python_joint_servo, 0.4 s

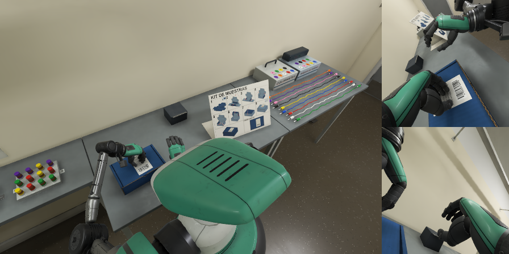R joints 33 49 -72 133 -66 -101 86, 446 -188 952, 82 -39 -42, 38 -17 91, 30, tips 14 24 124, 21 69 125, 4 69 125, -13 70 122, -27 71 110. L joints 63 18 -50 83 79 -83 -43, 501 -28 891, -3 0 -100, 6 100 0, 18, tips 15 -30 125, 21 -64 125, 3 -62 125, -12 -65 122, -28 -67 109. Torso joints 228. Base. Camera -56 194 1752, 47 -50 -73, -70 -71 3
right.servo_j([0.568, 0.849, -1.257, 2.319, -1.148, -1.767, 1.493])
right.gripper.move(0.030)
right.move_thumb(0.014, 0.024, 0.124)
right.move_index(0.021, 0.069, 0.125)
right.move_middle(0.004, 0.069, 0.125)
right.move_ring(-0.013, 0.070, 0.122)
right.move_little(-0.027, 0.071, 0.110)
left.servo_j([1.107, 0.314, -0.879, 1.448, 1.384, -1.451, -0.754])
left.gripper.move(0.018)
left.move_thumb(0.015, -0.030, 0.125)
left.move_index(0.021, -0.064, 0.125)
left.move_middle(0.003, -0.062, 0.125)
left.move_ring(-0.012, -0.065, 0.122)
left.move_little(-0.028, -0.067, 0.109)
torso.move(0.228)
base.move(0.000, 0.000, 0.000)

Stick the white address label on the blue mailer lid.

right.servo_j([0.569, 0.848, -1.257, 2.317, -1.147, -1.765, 1.494])
right.move_thumb(0.015, 0.024, 0.124)
right.move_little(-0.027, 0.072, 0.110)
left.servo_j([1.040, 0.382, -0.874, 1.632, 1.372, -1.453, -0.655])
left.gripper.move(0.019)
left.move_thumb(0.015, -0.029, 0.125)
left.move_middle(0.004, -0.064, 0.125)
left.move_ring(-0.013, -0.065, 0.121)
